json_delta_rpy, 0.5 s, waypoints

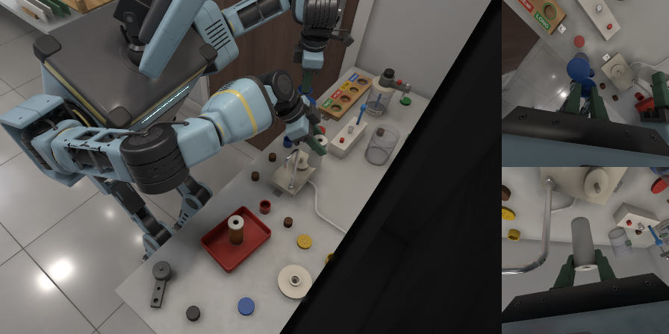R 550 150 170, 58 29 -76, -45 89 -1, 35. L 427 278 215, 0 0 -100, 50 -87 0, 17. Base. Camera 728 -444 821, -34 52 -78, 82 57 2

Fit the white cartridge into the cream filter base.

{"right": {"position": {"x": -45.5, "y": 28.5, "z": -29.8}, "rotation": {"roll": 0.4, "pitch": -0.1, "yaw": 3.2}, "grip": 0.00}, "left": {"position": {"x": 0.0, "y": 0.0, "z": 0.3}, "grip": 0.00}, "base": {"forward": 0.0, "left": 0.1, "turn_left": 0.0}}
